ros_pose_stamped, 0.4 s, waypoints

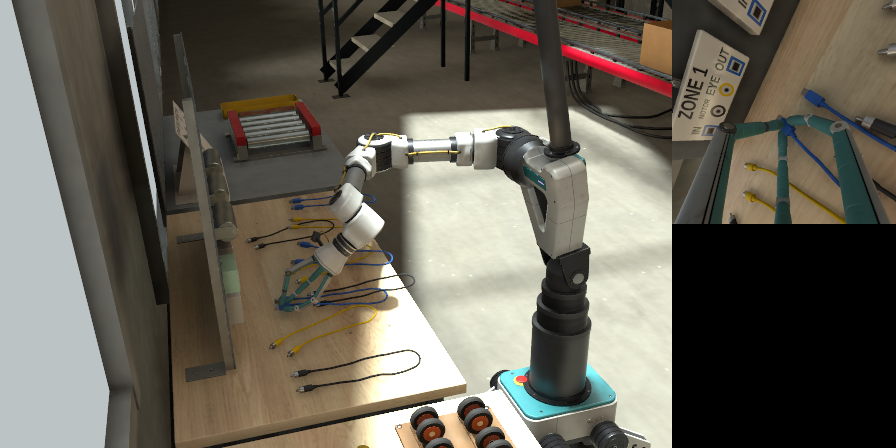R 789 2 31, 74 -6 -67, -67 5 -74, 9, tips 0 -7 198, 13 4 199, -11 4 199. Base. Camera 963 1562 986, -18 -88 -43, -97 23 -7
pose: {position: {x: 0.7886, y: 0.0020, z: 0.0312}, orientation: {x: -0.622, y: 0.669, z: -0.300, w: 0.276}}
gripper: {position: 0.0086}
thumb: {thumb_x: 0.0000, thumb_y: -0.0068, thumb_z: 0.1979}
index: {index_x: 0.0126, index_y: 0.0044, index_z: 0.1994}
middle: {middle_x: -0.0112, middle_y: 0.0039, middle_z: 0.1991}
base: {forward: 0.0000, left: 0.0000, turn_left: 0.000}

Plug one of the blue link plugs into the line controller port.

pose: {position: {x: 0.8126, y: 0.0606, z: 0.1152}, orientation: {x: -0.622, y: 0.668, z: -0.301, w: 0.276}}
gripper: {position: 0.0000}
thumb: {thumb_x: 0.0000, thumb_y: 0.0006, thumb_z: 0.1949}
index: {index_x: -0.0040, index_y: -0.0017, index_z: 0.1936}
middle: {middle_x: 0.0057, middle_y: -0.0023, middle_z: 0.1931}
base: {forward: -0.0006, left: 0.0000, turn_left: 0.000}
